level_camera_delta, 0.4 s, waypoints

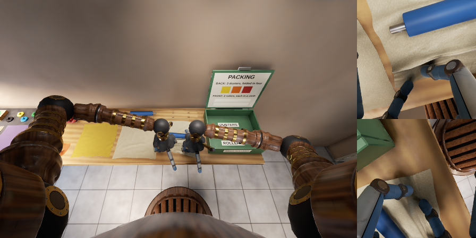R 90 858 331, 0 100 0, -97 0 -25, 24, tips 0 -23 175, 139 0 163, 0 20 174, -140 0 163. L -83 858 340, 0 100 0, 91 0 42, 28, tips 0 24 176, 144 0 159, 0 -23 176, -144 0 159. Base. Head 0 56. Camera 873, 0 83 56, 100 0 0

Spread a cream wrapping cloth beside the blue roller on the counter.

R500501500500500500515t500492504i507500494m500509505r494500495 L500502500500500500511t500503502i502500499m500496501r499500499 B500500500
